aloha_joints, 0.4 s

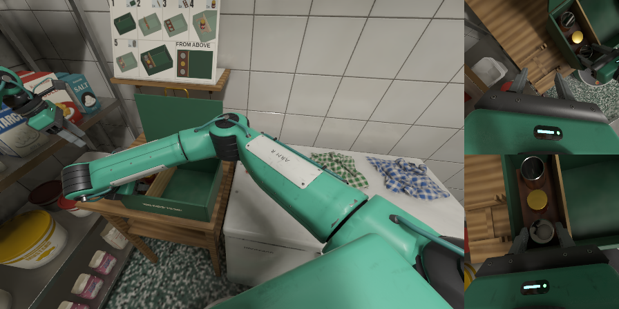R joints 86 -12 -100 74 -120 96 118, 597 162 92, 47 -28 -84, -50 -87 0, 57. L joints 83 40 -64 68 -88 95 -48, 738 292 242, 8 -33 -94, -97 -24 0, 56. Torso joints 651. Base. Head -20 43. Camera 134 -26 597, 68 -25 -69, -35 -94 0
[1.451, 0.694, -1.114, 1.194, -1.541, 1.654, -0.835, 0.51, 1.509, -0.215, -1.748, 1.300, -2.101, 1.673, 2.067, 0.52, 0.651, 0.000, 0.000, 0.000, -0.352, 0.751]

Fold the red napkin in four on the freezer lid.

[1.451, 0.693, -1.114, 1.193, -1.541, 1.654, -0.836, 0.51, 1.561, -0.207, -1.703, 1.320, -2.064, 1.715, 2.048, 0.52, 0.651, 0.000, 0.000, 0.000, -0.352, 0.751]
